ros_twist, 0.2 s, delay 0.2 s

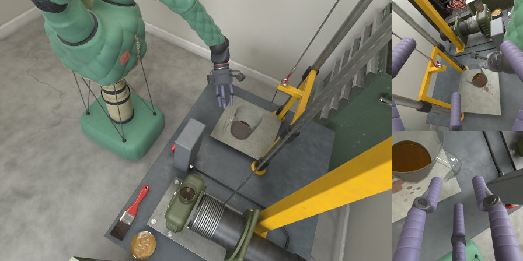R 680 -29 205, 51 -48 -71, 7 -80 59, 43. L 596 203 580, 31 -92 -26, -95 -29 -9, 102. Camera 766 -656 964, -15 50 -85, 88 46 11

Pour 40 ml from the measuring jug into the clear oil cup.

right_twist: {linear: {x: -0.003, y: 0.003, z: -0.013}, angular: {x: 0.00, y: 0.00, z: 0.00}}
right_gripper: {position: 0.043}
left_twist: {linear: {x: 0.000, y: 0.000, z: 0.000}, angular: {x: 0.00, y: 0.00, z: 0.00}}
left_gripper: {position: 0.102}
